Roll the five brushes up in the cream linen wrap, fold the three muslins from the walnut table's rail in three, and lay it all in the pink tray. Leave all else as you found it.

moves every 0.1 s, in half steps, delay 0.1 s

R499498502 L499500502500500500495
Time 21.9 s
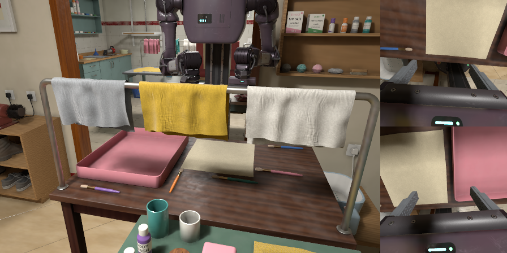C521 R500586507500600500403500524110e473548592 L554583521500600500403500524110e603537597

R496500500 L504510500
R491504496497500501494 L510528495500500500486
R485508494493500502500 L516550491
R479510492493500502489 L519568488500500500486
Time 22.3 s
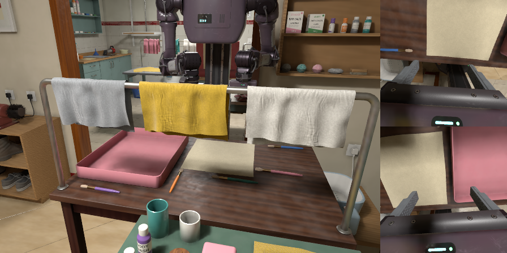C521 R499586506499600499403500524110e473548592 L556587520500600500403500524096e602537597

R476510491493500502500 L526572488498504499500
R475512488491500501484 L532566489498512499494
R473514488490500503500 L537548493500522500500
R473514488490500503495 L539526498500530500495
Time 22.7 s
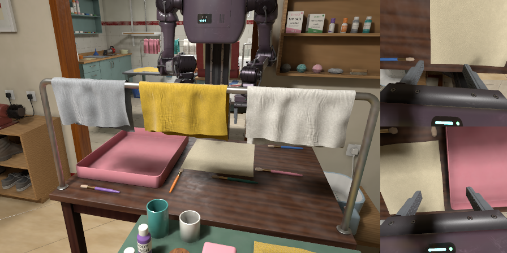C521 R493589503498600493403500524094e470548593 L562603517500600500405500531082e599537599

R473512488490500503500 L538514502497534501500
R473512488490500503495 L540512502498536499495
R471512487491500501500 L540514500500538500500
R473512486493500502494 L540514500500538500495
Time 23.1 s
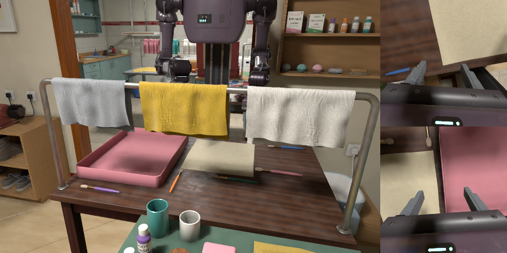C521 R487592500496599486403500524084e467547595 L571606517500600500417500555072e593536603

R475512486493500502500 L540512500500536500500
R471510485490500503493 L540512500500536500494
R473508486490500503500 L540512500498538499500
R473508486493500502493 L540512500498538499495
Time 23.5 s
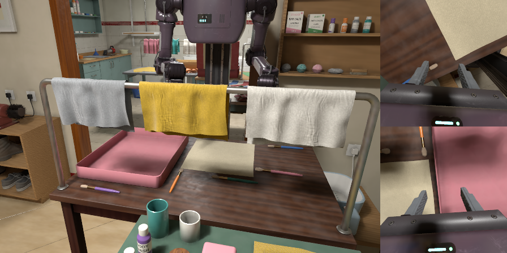C521 R481595496495598480403500524071e466547596 L580610517499600500436499577061e586536604

R473508486495500502500 L540512500500536500500
R475506482493500502493 L540512500500536500495
R473506481493500502500 L540514500500536500500
R472506483494500500493 L540514500501536498494
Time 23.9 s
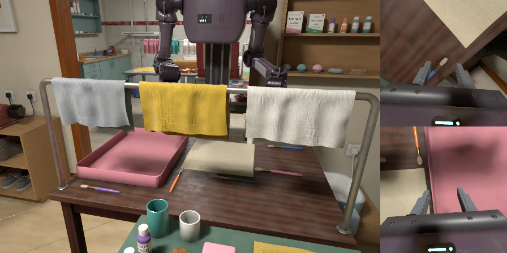C521 R475597492494597475403500524057e465547595 L589613517499600500460500592051e584538602

R472506483493500502500 L540512500499538497500
R474506484495500502493 L542512501498538499495
R472504483495500502500 L540512502500536500500
R472506483493500502495 L539512500500536500497
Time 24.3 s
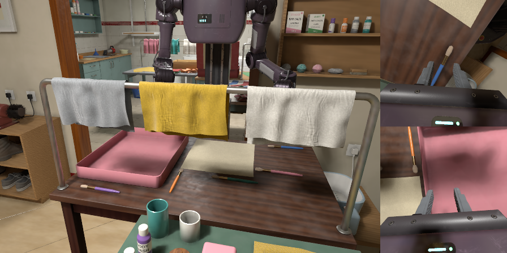C521 R469599488493595471403500524043e465547594 L598616516500600500489500599040e587539599

R476506484 L536512501500534500500
R479504488496500500500 L532510501500528500500
R484502492 L523506500500520500500
R489500496497500501500 L516504502500514500500
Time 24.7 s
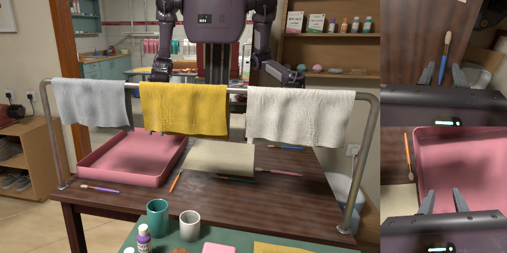C521 R464600484492594468403500524038e465547593 L606619516500600500512500599037e592540596

R494500498 L507502503500508500500
R497500501498500499497 L501500503500504500497
L499498502500502500497
R499498502500500500500
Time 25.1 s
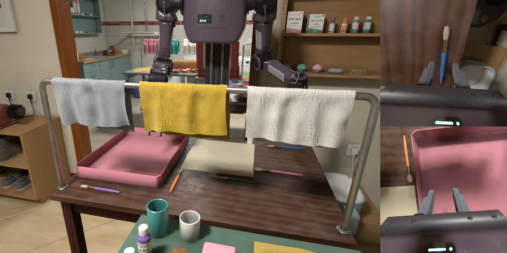C521 R463600484492594467403500524038e465547592 L607619516500600500518500598037e594540595

L499498502500498500497
hold
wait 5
R500498504 L499498504
hold
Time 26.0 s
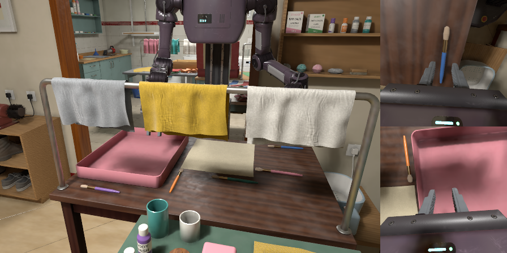C521 R463600484492594467403500524035e465547592 L607619516500600500517500598034e594540595

hold
L501502503
L501514503
L499526502498500499497
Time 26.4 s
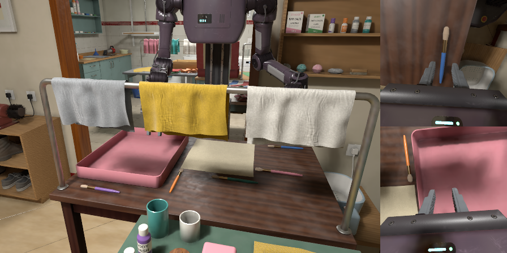C521 R463600484492594467403500524035e465547593 L607619516500600500517500598034e594540595

L499530502
L501530503
L499530502
L499528502
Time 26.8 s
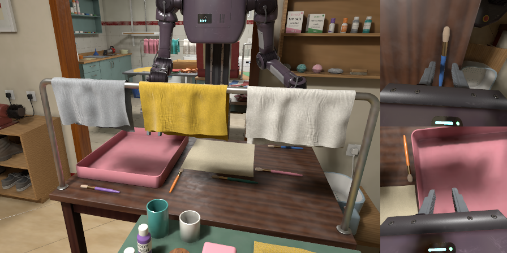C521 R463600484492594467403500524035e465547593 L607626516500600500517500598032e600539595

L499516502
L499504502
hold
hold
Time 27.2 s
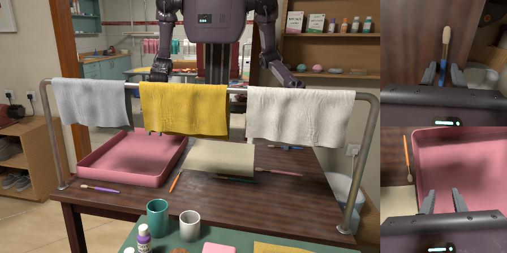C521 R463600484492594467403500524035e465547593 L607630516500600500517500598031e603538595

hold
hold
L499498502500500500497
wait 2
L499500502500500500497
hold
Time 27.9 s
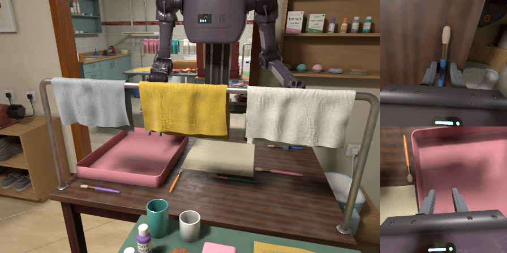C521 R463600484492594467403500524035e465547593 L607630516500600500517500598028e603538595

L499498502500500500497
hold
L499498502500500500497
hold
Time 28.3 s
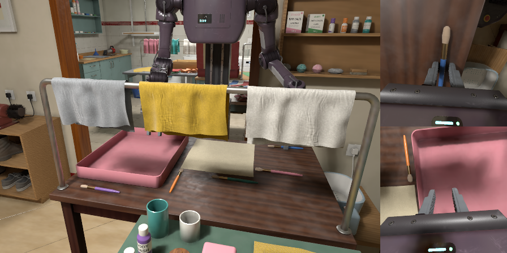C521 R463600484492594467403500524035e465547593 L607630517500600500518500598022e603538595

L499500502500500500497
hold
L499498502500500500497
hold
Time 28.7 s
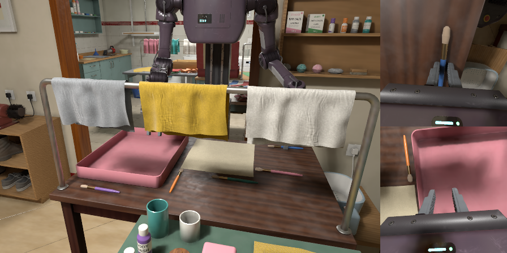C521 R463600484492594467403500524035e465547593 L607630517500600500518500598016e603538594

L499498502498500499497
hold
L499500502500500500497
hold
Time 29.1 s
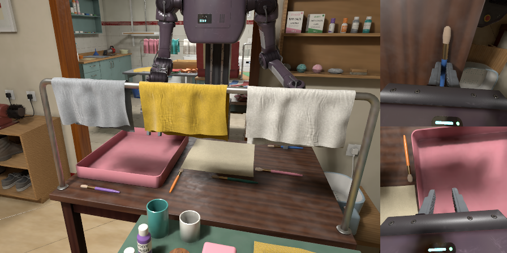C521 R463600484492594467403500524035e465547593 L607630517500600500517500598011e603538595

hold
hold
hold
L496480500
L491460496
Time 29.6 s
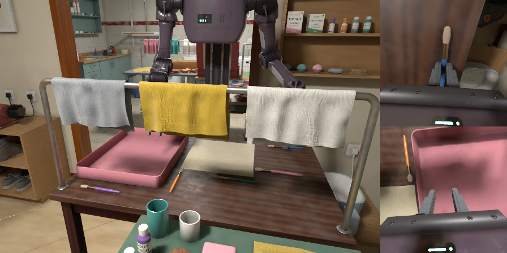C521 R463600484492594467403500524035e465547593 L607629517500600500518500598010e603538595

L483448494
L474442490e445514494
L455452483500502500500
L436468476
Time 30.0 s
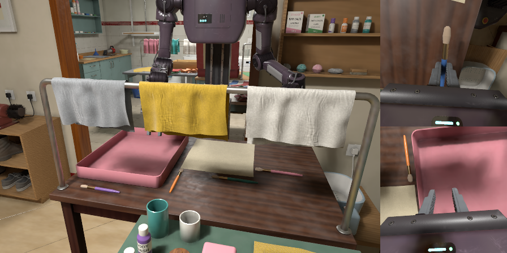C521 R463600484492594467403500524035e465547593 L602618514500600500518500598010e595540595

L424486469500502500500
L415496464500502500500
L413500465
L411500464500502500500
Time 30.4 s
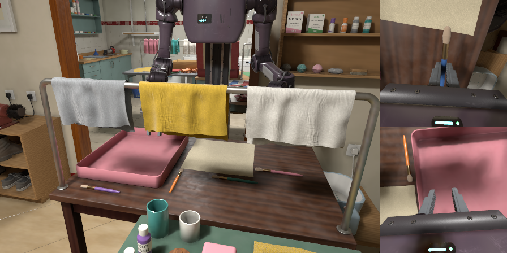C521 R463600484492594467403500524035e465547593 L585615507500600500519500598010e592542591

L412498467500504500500
L410498466
L411498464499502502500
L413498465
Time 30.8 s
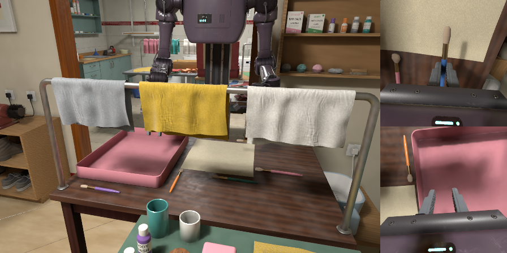C521 R463600484492594467403500524035e465547593 L565615498500600500521500598010e593545581

L413498465500502500500
L413500465500504500500
L413500465
L415502466499502502500
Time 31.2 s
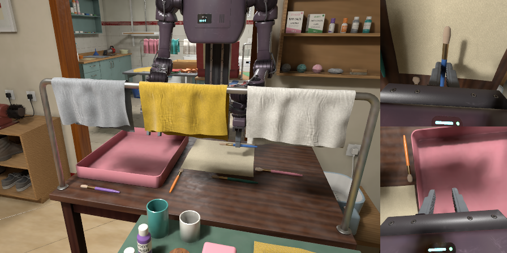C521 R463600484492594467403500524035e465547593 L545615490501600500523500597010e589547567

L425514472
L440532477
L461544485
L479548492
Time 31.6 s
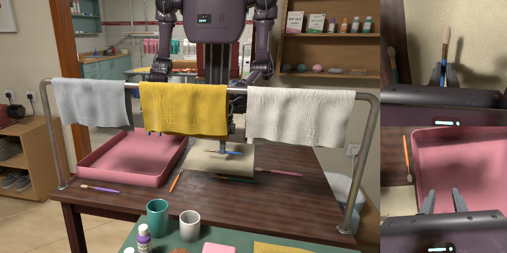C521 R463600484492594467403500524035e465547593 L530621484500600500524500597010e583547554

L490542498
L496528500
L497514501
hold
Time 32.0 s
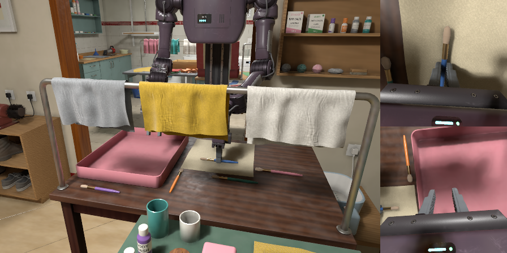C521 R463600484492594467403500524035e465547593 L528629483500600500524500597010e582546548

hold
hold
L501498503500502500516
hold
hold
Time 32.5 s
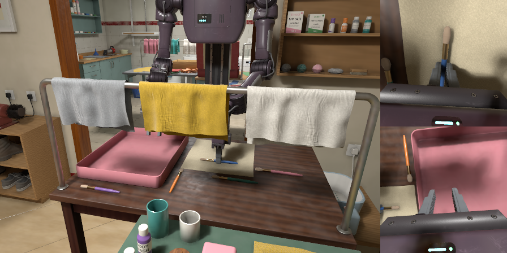C521 R463600484492594467403500524035e465547593 L527629483500600500524500597010e582546548

hold
hold
hold
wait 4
R511502487 L501480503
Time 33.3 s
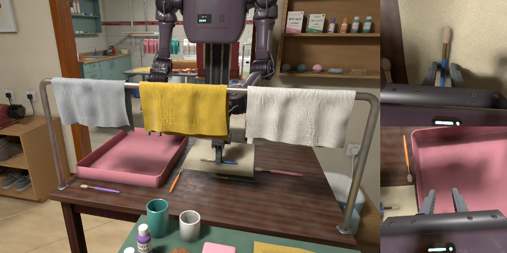C521 R463600484492594467403500524035e465547593 L527629483500600500525500597026e582546548

R525506469 L503460499500500500503
R538508450 L503452486
R549510437 L509454471
R557512429 L518468447
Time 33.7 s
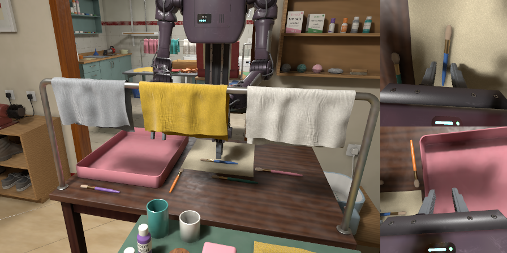C521 R469602475492594467403500524035e464547586 L528621481500600500525500597029e581546549

R558514426500500500497 L525484424500502500500
R555524429 L529492413
R546536434 L529496413500502500500
R534544451 L524498426498502499503
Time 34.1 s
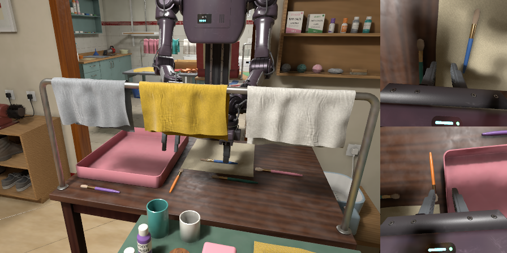C521 R481607459492594467403500524032e468543567 L533618463500600501526500597029e578543539

R522546465497498501500 L521496439
R512536479 L516496459
R507524488 L510496474
R502512494 L505496487
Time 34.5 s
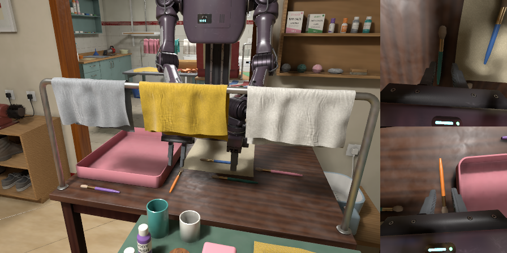C521 R486617451491594467403499523032e473538555 L537618451500600500527500596032e577537527

hold
hold
hold
L499498504500502500500
hold
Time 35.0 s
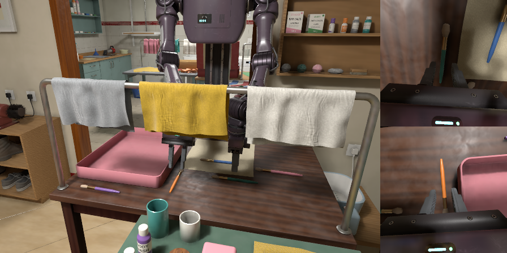C521 R486618450491594466403499523032e474537553 L538618449500600500527500596032e576536525

L499498502500500500500
hold
hold
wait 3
Le496504499
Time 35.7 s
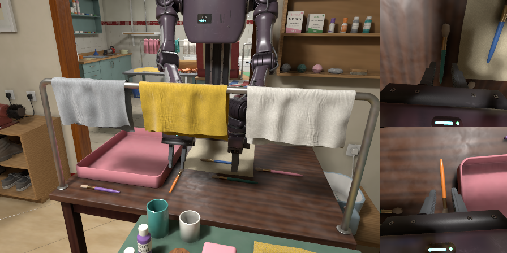C521 R486618450491594466403499523032e474537553 L538618449500600500527500596032e576536525

R500496504
Re497512497 Le496512499
Re497518497 Le497520501
R499498502e498524499 L500498504e497524501
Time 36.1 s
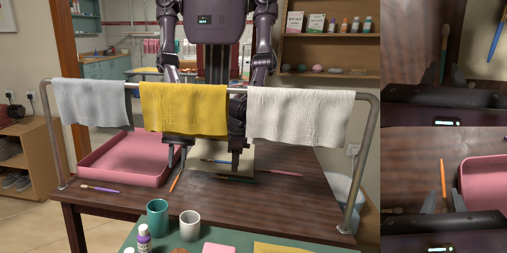C521 R486617450491594466403499523032e473539554 L538618449500600500527500596032e576538526

Re498524499 Le496526500
Re496528499 L499496502e494528500
Re496532500 Le494532500
Re498536499 Le491536501
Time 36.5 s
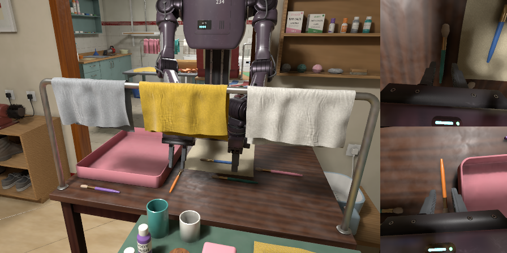C521 R486618450491594466403499524032e472546556 L538618449500600500527500596032e576545528

Re498538499 Le489538502
R499496502e498538499 Le489538500
Re499538497 Le487538499
Re500538496 Le485538499
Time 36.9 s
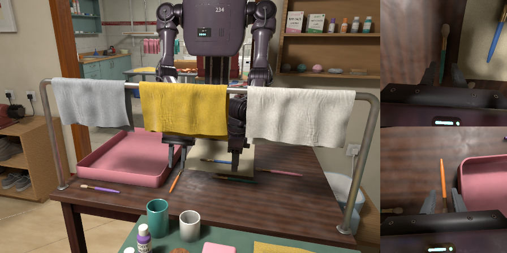C521 R486617450491594466403500523032e471555557 L538617449500600500527500596032e574554529

Re498538495 Le485536499
Re498536495 Le484536498
Re500536494 Le484534496
Re500536494 Le484534496
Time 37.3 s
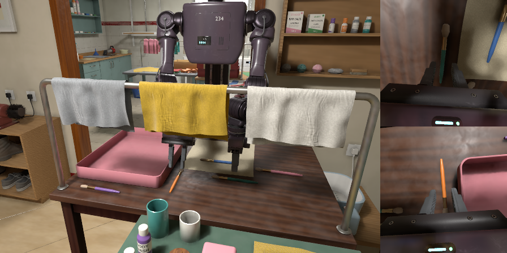C521 R486617450491594466403500524032e471564558 L538617449500600500527500596032e570563531

Re501536492 Le482534496
Re501536492 Le482534496
Re502536490 Le482534496
Re502536490 Le483534494
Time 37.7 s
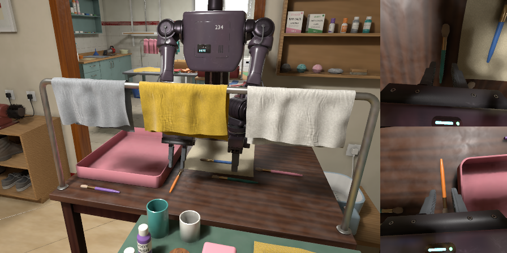C521 R486617450491594466403499523032e470573557 L538617449500600500527500596032e567572531

R499500502e500534489 Le483532494
Re500532489 Le483530494
Re502526490 Le488524493
Re504518491 L501500503e492516493
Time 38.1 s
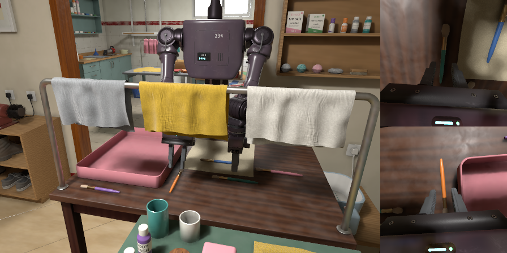C521 R486618450491594467403499524032e470581556 L538617449500600500527500596032e563579531

Re503512493 L501500503e494512493
Le496510494
hold
hold
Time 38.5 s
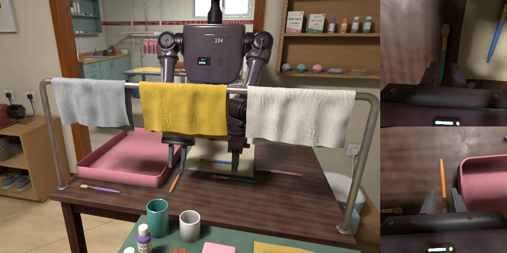C521 R486617450491594466403500523032e470585555 L538617449500600500527500596032e561583531

hold
hold
R499516502505500498500 L501516503
R499530502511500498497 L501532503
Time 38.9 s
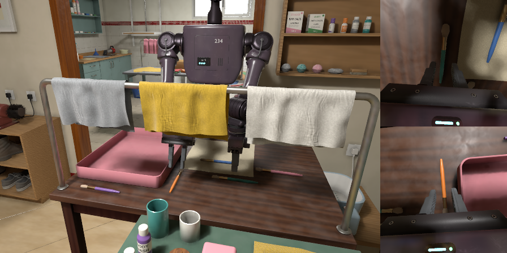C521 R486618450492594467403500523032e470585555 L538618449500600500527500596032e561583531

R502534501511500498500 L499536502
R500534500510500497500 L499534502500500500497
R499534502512500496500 L501536503
R499530502512500496500 L501532503
